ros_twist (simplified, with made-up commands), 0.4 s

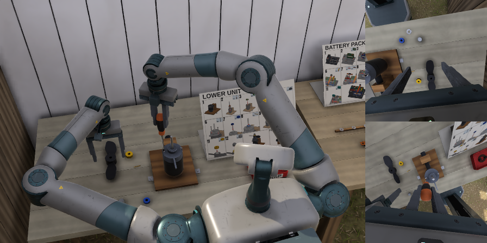R 567 162 1167, 0 0 -100, -59 -81 -1, 29. L 589 375 1028, 0 0 -100, 10 100 0, 98. Camera -557 356 2287, 69 -17 -70, -27 -96 -3

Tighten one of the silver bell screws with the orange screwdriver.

right_twist: {linear: {x: 0.005, y: 0.000, z: 0.009}, angular: {x: 0.01, y: 0.01, z: -1.32}}
right_gripper: {position: 0.000}
left_twist: {linear: {x: 0.000, y: 0.000, z: 0.000}, angular: {x: 0.00, y: 0.00, z: 0.00}}
left_gripper: {position: 0.098}
